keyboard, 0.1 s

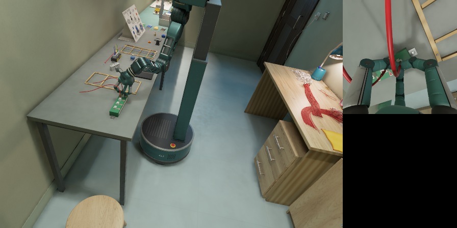R -187 765 1099, -21 98 3, 91 18 38, 0, tips 0 -9 136, 9 5 139, -5 3 135. Base. Camera 1620, 10 62 78, 99 -16 0

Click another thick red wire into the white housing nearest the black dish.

> z17
